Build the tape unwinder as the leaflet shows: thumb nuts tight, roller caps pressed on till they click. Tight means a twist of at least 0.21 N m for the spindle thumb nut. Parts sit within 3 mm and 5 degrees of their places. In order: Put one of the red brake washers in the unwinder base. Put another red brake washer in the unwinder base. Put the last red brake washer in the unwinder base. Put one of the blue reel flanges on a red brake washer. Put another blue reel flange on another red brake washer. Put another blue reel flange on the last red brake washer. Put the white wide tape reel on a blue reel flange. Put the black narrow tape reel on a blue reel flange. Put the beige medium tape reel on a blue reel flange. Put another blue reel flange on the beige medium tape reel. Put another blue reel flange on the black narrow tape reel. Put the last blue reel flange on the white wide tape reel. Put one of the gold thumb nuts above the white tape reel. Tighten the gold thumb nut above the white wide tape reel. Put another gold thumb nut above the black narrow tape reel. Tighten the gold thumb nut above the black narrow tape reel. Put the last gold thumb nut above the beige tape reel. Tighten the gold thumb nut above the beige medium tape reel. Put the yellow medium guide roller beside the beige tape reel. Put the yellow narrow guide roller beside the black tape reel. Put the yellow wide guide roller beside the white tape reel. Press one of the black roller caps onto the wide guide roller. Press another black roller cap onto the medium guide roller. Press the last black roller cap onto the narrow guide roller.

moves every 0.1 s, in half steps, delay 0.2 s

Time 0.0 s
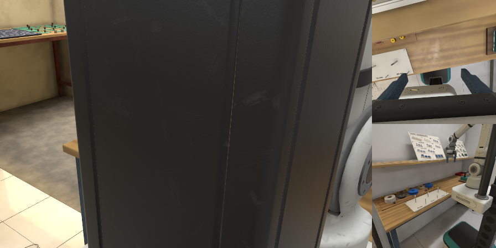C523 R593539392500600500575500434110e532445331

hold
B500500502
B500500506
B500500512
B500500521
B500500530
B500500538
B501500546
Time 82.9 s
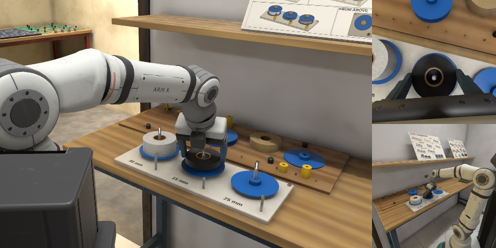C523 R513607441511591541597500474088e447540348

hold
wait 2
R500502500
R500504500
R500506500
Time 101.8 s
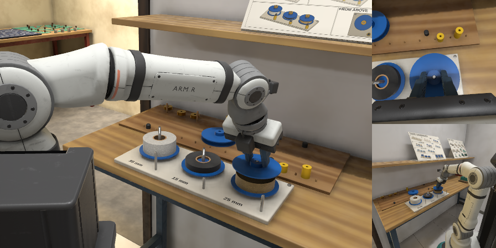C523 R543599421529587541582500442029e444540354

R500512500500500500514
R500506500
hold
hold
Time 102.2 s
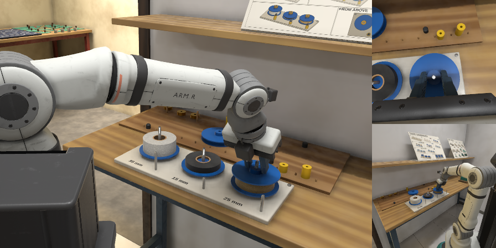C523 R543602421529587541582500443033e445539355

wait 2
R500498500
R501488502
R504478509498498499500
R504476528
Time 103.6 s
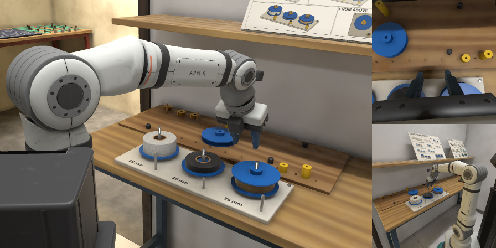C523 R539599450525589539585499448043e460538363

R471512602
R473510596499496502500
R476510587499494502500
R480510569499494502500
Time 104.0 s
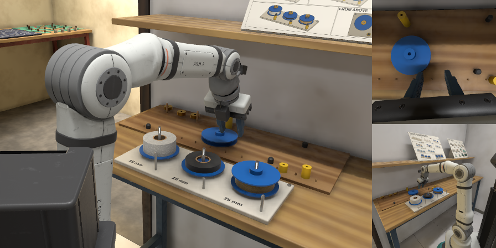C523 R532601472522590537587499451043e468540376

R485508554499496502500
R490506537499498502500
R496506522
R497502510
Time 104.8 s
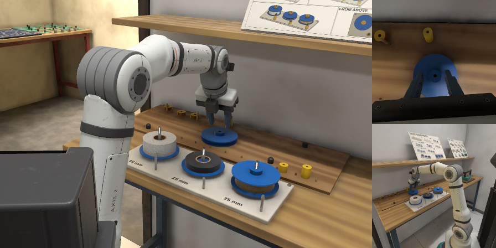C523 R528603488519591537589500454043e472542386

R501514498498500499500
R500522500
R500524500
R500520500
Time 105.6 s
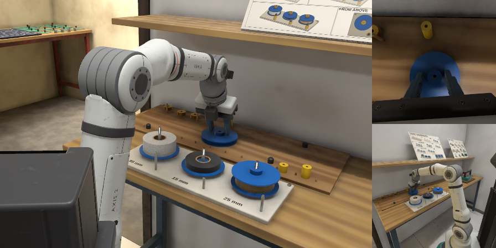C523 R528609488520591536589499454043e472542387

hold
hold
hold
hold
hold
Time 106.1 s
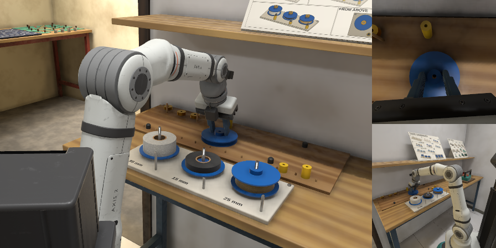C523 R528609488520591536589499454030e472542387

R500498500
R500490500
R500478500
R501466498
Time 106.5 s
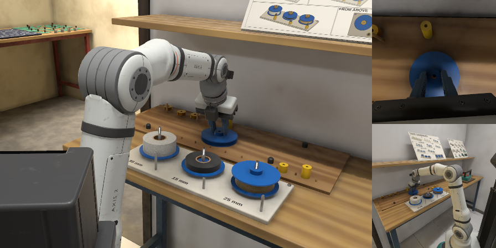C523 R528609488519591536589499454029e472542386

R498464493502498501500
R491470474504494499500
R484480454502492499500
R476478429501486498500
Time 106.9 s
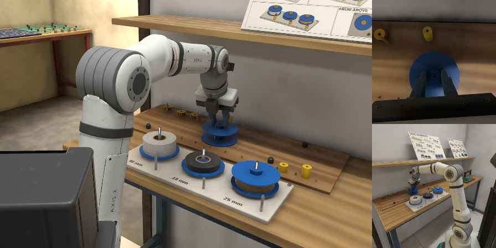C523 R528602486519591538590500456029e470541383

R473474413500482500500
R470468402498480501500
R470472402495480503500
R471476404496480501500
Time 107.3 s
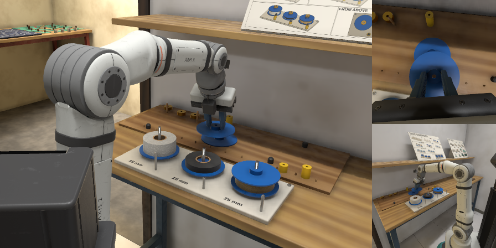C523 R522597468515590540594499466029e462538368

R472482407498480501500
R475492418498482501500
R480500432498484501500
R485508450498488499500
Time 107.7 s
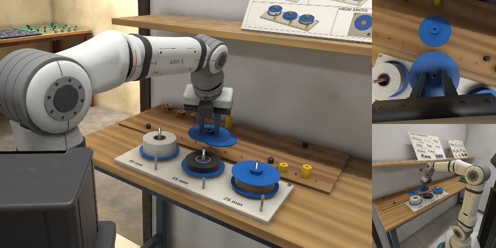C523 R516593449509591541598500480029e452539354

R489514464500492500500
R495514482
R498510493
hold
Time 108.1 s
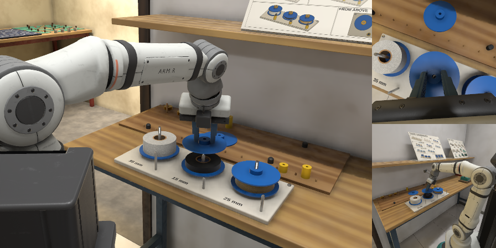C523 R513595441506591541599500486029e447540349

hold
hold
R502502501
R502504501
R500506500
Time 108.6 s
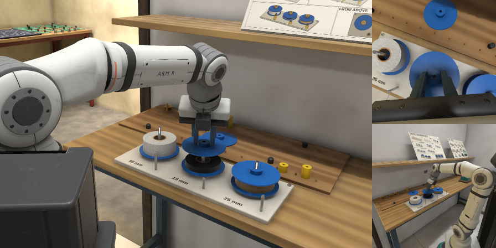C523 R513596441506591541599500486029e447540349

R500506500
R500508500
R500508500
hold
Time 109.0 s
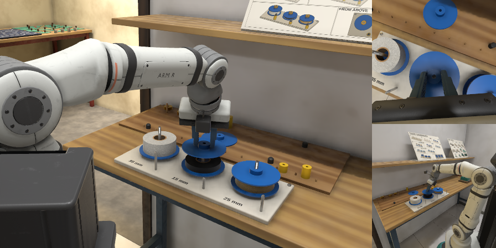C523 R513598441506591541599500486029e447540349

hold
hold
R500510500
R500520500
R500526500
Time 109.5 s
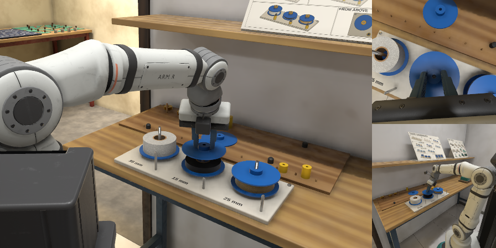C523 R513599441506591541599500486029e447540350

R501526498
R500520500
R500512500500500500514
hold
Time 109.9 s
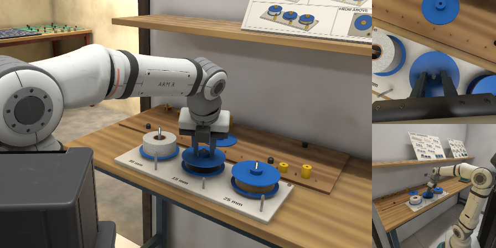C523 R513604441506591541599500486029e447540350

hold
R500500500
R500498500
R501490504
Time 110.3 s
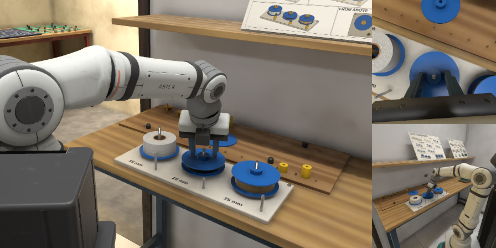C523 R513605441506591541599500486043e447540350

R504480514500502500500
R511482536501508498500
R518488561502514499500
R526498586504518499500
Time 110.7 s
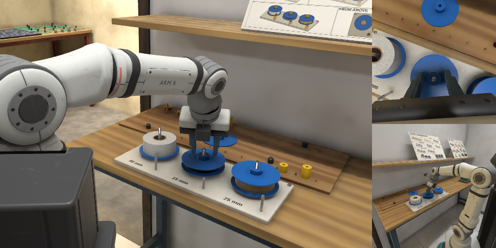C523 R515602444507591541599499484043e449539351

R532504600507520498500
R532508607507522498500
R532510607507522498500
R532510600507520498500
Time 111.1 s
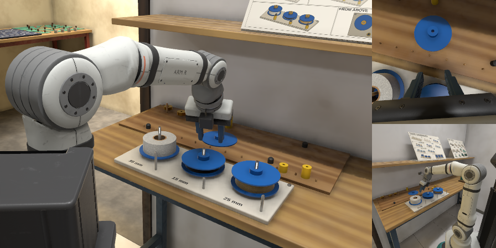C523 R521602464514590542595499470043e460538364

R527510587507518498500
R522510569507516498500
R518510555507512498500
R513510535
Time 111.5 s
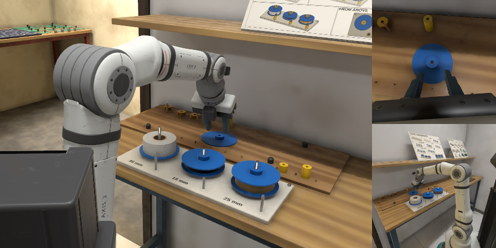C523 R527605483521588543590499457043e468540378

R507510521502504499500
hold
hold
hold
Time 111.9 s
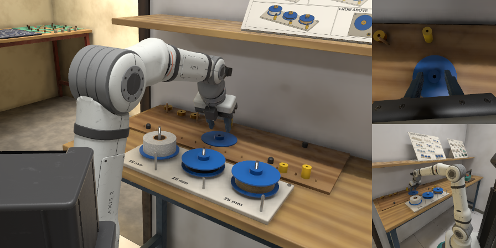C523 R528606488524587544589499454043e470541382

R500506500
R502514501
R500522500
R500526500
R500520500
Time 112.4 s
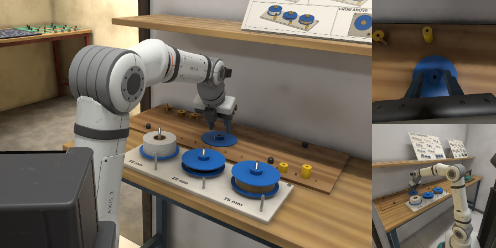C523 R529608488524586544589499454043e470541383

R500514500
hold
hold
hold
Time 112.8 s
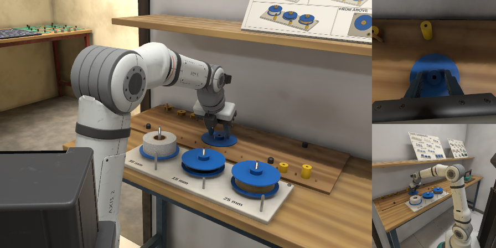C523 R528612488524587544589499454043e470541383

R500500500500500500475
hold
hold
hold
hold
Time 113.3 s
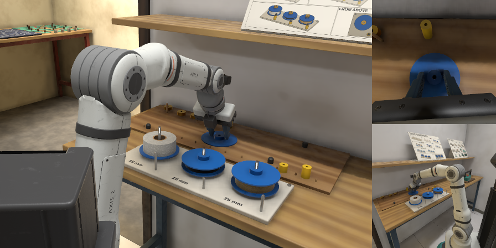C523 R528612488524587544589499454030e470541383

hold
R500494500
R500482500
R500470500
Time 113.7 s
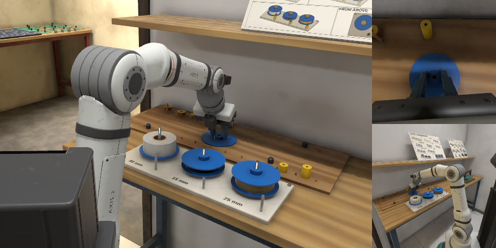C523 R528612488524587544589499454029e470541383

R501462498
R499458498
R495456496
R479456488500502500500
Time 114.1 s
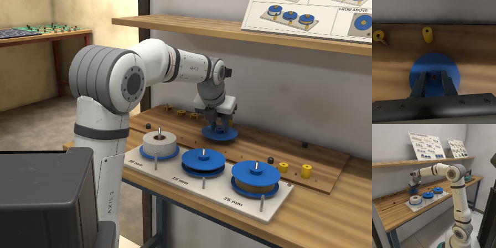C523 R528605488524587544589499454029e470541382

R458458473500504500500
R439460460500506500500
R424464452499508502500
R417466447499508502500
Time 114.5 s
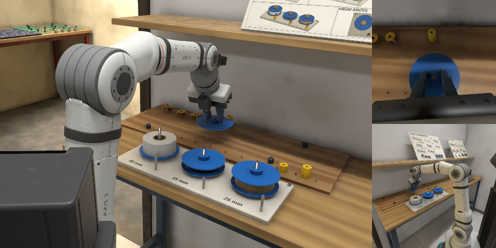C523 R520596483525586544588499452029e465539375

R415468447500508500500
R417474447500508500500
R417478447499508502500
R422486451499506502500
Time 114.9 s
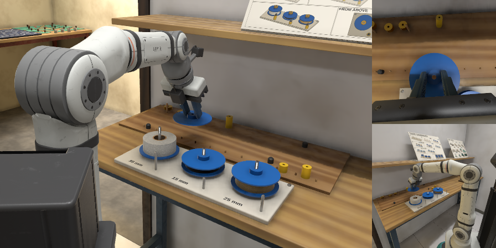C523 R503590472528586542584499446029e458538359

R431496458499506502500
R445506466
R461512476498504499500
R477514485
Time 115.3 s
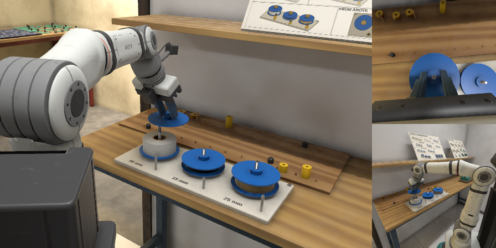C523 R488588463529586541582500443029e456539347

R490512493
R497508497
hold
hold
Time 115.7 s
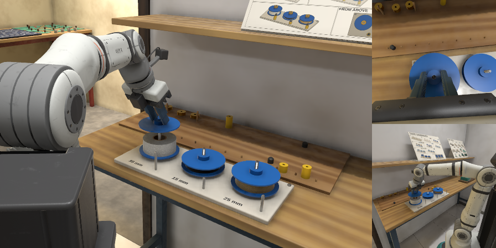C523 R485591461530587540581499442029e457540345

hold
R500502500
R500504500
R500506500
R500506500
R500506500
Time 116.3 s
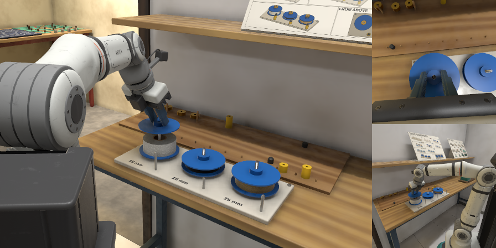C523 R485592461529587540581499442029e457540345

R500506500
R500506500
R500504500499500502500
hold
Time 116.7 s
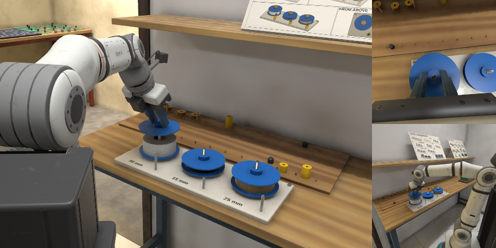C523 R485593461530586541581499442029e457540345

hold
R500510500
R500520500
R500526500
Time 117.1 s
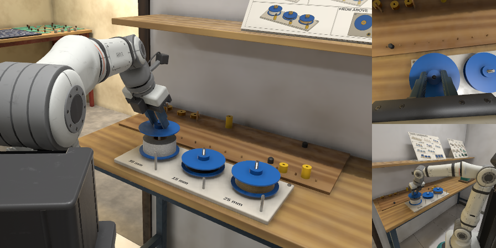C523 R485593461529587540581500442029e457540345

R500524500
R500520500
R500512500500500500514
hold
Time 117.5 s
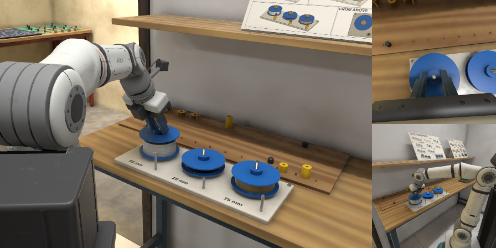C523 R485599461529587540581500442029e457540346

hold
R500500500
R500498500
R501490502
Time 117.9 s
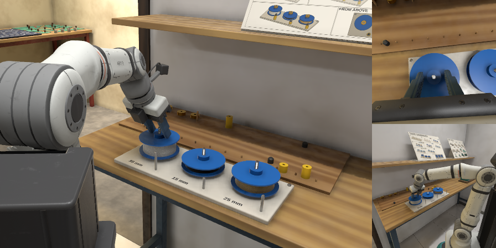C523 R485600461529587540581500442043e457540346

R504482509
R510482530500498500500
R514486554500496500500
R511498578498496501500
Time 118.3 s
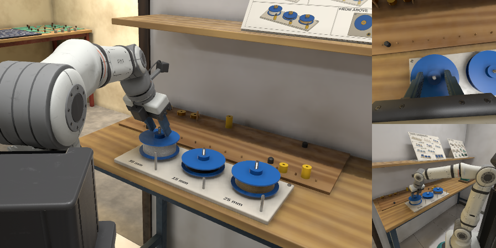C523 R486597462529587540581500442043e457539348

R504506595498496501500
R502514604498494501500
R498516603498494501500
R498518603498496501500
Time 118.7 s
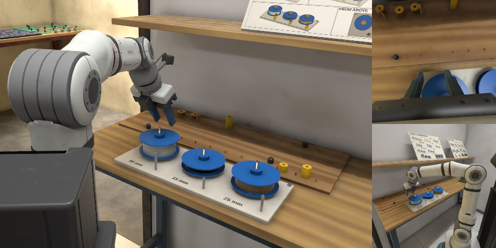C523 R488597480527588540583500444043e459538368

R496518603499496502500
R498518603499494502500
R498516603499494502503
R498514603499496502500
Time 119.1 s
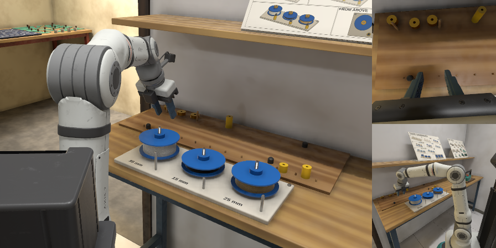C523 R487601501524589539585500447043e462542390

R496510603498496501500
R498508603498494501500
R498508603497494503500
R498504595497496503500
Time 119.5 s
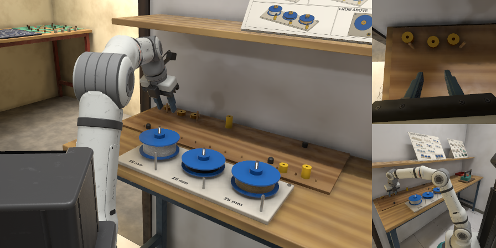C523 R487603523522590537587500450043e464552412

R499504585498496501500
R499506568498496501500
R499508554
R498508535
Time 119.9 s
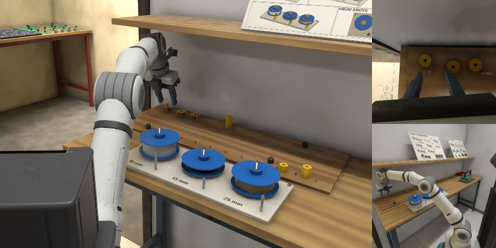C523 R487605543519592535588500453046e466568433

R499506518
R500502506500498500500
hold
hold
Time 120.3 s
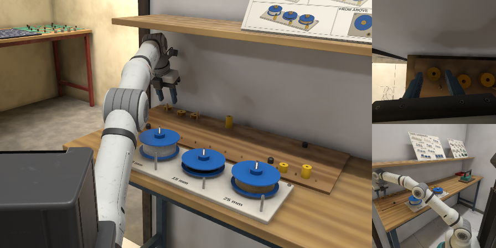C523 R487606549518592535589500454046e466575440

hold
R499508502
R499516502
R500522500
R501524498
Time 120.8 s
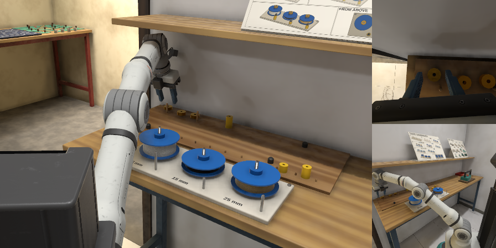C523 R487607550518592535589500454046e466575440

R500520500
R500514500
R500508500
hold
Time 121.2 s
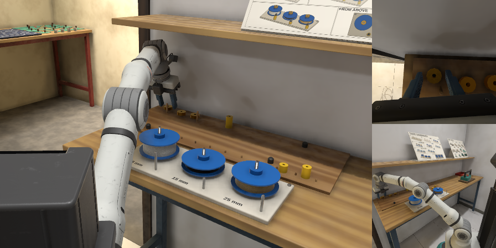C523 R487612550518592535589500454046e466574438

hold
R500498500500500500474
hold
R500500500
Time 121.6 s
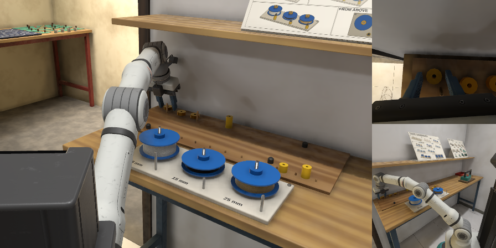C523 R487613550518592535589500454046e466574438

hold
hold
hold
R502494501
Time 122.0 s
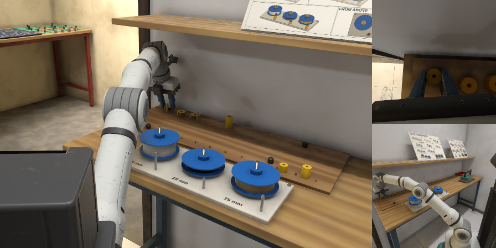C523 R487613550518592535589500454031e466574438

R504484499
R516472496502502501500
R532462488504502501500
R543462473506502500500
R541468451506500500500
